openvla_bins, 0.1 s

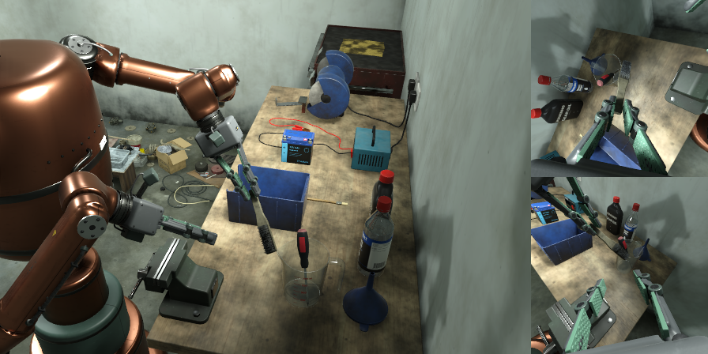R -145 124 996, 71 33 62, 62 13 -77, 60. L -40 32 1120, 46 83 31, -88 37 29, 17. Camera 951, 2 -81 -58

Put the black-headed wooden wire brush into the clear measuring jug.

128 128 128 128 128 128 110 134 128 121 139 137 133 1
